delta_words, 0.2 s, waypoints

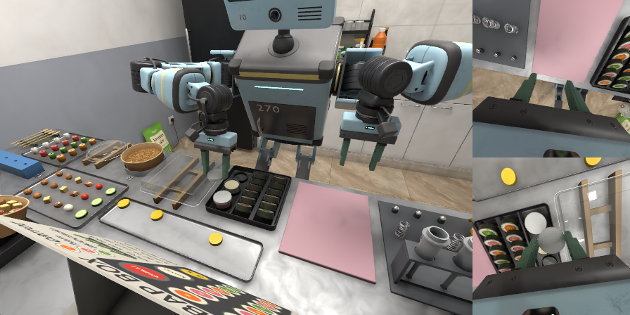R -78 381 519, -7 98 -17, -92 0 40, 52. L 289 325 461, 0 100 1, -92 0 39, 56. Base. Camera 1273, -3 54 84, 100 5 0

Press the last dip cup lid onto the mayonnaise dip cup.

R right 33 down 14 away 11 tipaway 0 close 10 L right 0 B500500500
